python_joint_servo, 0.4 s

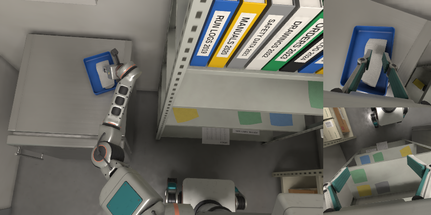R joints 145 38 -97 101 -94 138 -165, 364 -208 538, 0 0 -100, 0 100 0, 144. L joints 53 41 -48 65 52 -90 -119, 735 574 59, 41 46 -79, 36 -88 -32, 30. Torso joints 361. Camera 212 372 1258, 27 -5 -96, 4 -100 6
right.servo_j([2.537, 0.668, -1.696, 1.759, -1.634, 2.407, -2.876])
right.gripper.move(0.144)
left.servo_j([0.932, 0.713, -0.840, 1.141, 0.900, -1.563, -2.075])
left.gripper.move(0.030)
torso.move(0.361)

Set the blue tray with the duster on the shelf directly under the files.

left.servo_j([0.842, 0.807, -0.754, 1.295, 0.956, -1.372, -2.037])
